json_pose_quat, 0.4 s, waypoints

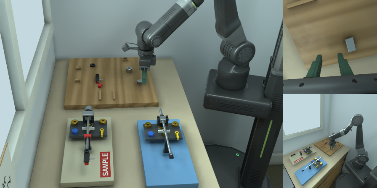R 440 205 85, -1 0 -100, 19 -98 0, 36. Base. Camera 162 1512 888, 18 -81 -55, -97 -24 4
{"arm": {"position": [0.440, 0.205, 0.085], "rotation": [0.001, 0.996, 0.094, -0.003], "gripper": 0.036}, "base": [0.000, 0.000, 0.000]}

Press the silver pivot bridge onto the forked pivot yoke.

{"arm": {"position": [0.466, 0.151, 0.060], "rotation": [0.000, 0.976, 0.219, -0.001]}}
